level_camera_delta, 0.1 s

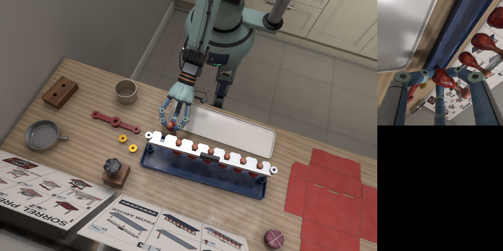R 13 834 425, -28 63 -73, -18 -78 -60, 28, tips 0 -21 144, 20 11 145, -19 11 144. Base. Camera 910, 8 89 45, 100 -9 0

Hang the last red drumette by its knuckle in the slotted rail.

R495497486481500505485t500528483i463480471m536480472 B500500500
